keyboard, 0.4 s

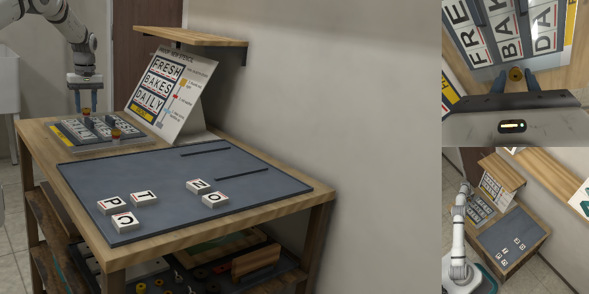R -434 380 1298, 0 100 0, -87 1 -49, 40. Base. Camera 434, 3 35 94, 100 -9 0

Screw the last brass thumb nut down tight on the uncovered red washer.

> r47 s5
